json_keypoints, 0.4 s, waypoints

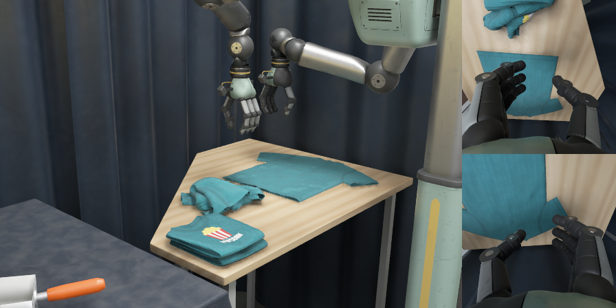R 560 -196 938, 0 0 -100, 100 -3 0, 44, tips 0 -32 145, 23 30 146, 0 30 146, -23 30 146. L 520 56 938, 0 1 -100, 100 -3 0, 45, tips 0 32 145, 23 -30 147, 0 -30 147, -23 -30 147. Base. Camera -560 1345 1353, 63 -73 -29, -76 -66 1
{"right": {"points": [559.5, -197.1, 1058.4, 527.5, -195.5, 938.4, 591.7, -197.4, 938.5], "thumb": [0.0, -31.7, 144.7], "index": [23.0, 30.2, 146.4], "middle": [0.0, 30.2, 146.4], "ring": [-23.0, 30.2, 146.4]}, "left": {"points": [520.5, 54.8, 1058.2, 552.4, 54.9, 938.1, 487.9, 57.1, 938.4], "thumb": [0.0, 31.9, 145.0], "index": [23.0, -30.3, 146.7], "middle": [0.0, -30.3, 146.7], "ring": [-23.0, -30.3, 146.7]}, "base": [0.0, 0.0, 0.000]}

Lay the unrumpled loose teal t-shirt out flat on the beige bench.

{"right": {"points": [559.5, -196.9, 994.2, 527.5, -195.4, 874.2, 592.1, -197.3, 874.3], "thumb": [0.0, -32.1, 144.7], "index": [23.0, 30.5, 146.4], "middle": [0.0, 30.5, 146.4], "ring": [-23.0, 30.5, 146.4]}, "left": {"points": [520.3, 55.4, 994.0, 552.2, 55.5, 873.9, 488.0, 57.7, 874.1], "thumb": [0.0, 31.9, 145.1], "index": [23.0, -30.2, 146.7], "middle": [0.0, -30.2, 146.7], "ring": [-23.0, -30.2, 146.7]}, "base": [0.0, -0.1, 0.000]}
